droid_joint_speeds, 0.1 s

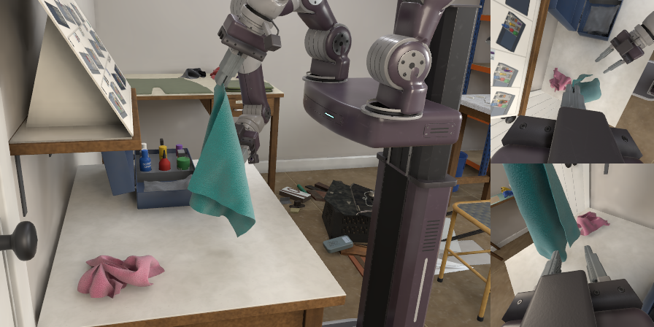R joints -18 38 53 102 -34 -77 -8, 402 45 167, 54 74 -40, 80 -59 0, 47. L joints -1 -17 34 111 29 29 -107, 424 130 396, 42 -24 -87, -91 -13 -40, 2. Torso joints 797. Base. Camera 612 1099 574, -23 -91 -35, -97 23 3

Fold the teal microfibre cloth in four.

[-0.29, 0.25, -0.13, -0.34, 0.24, 0.15, 0.17, 0.50, 0.02, 0.00, 0.00, -0.01, 0.01, 0.01, -0.02, 0.96, -0.001, 0.000, 0.000, 0.00]
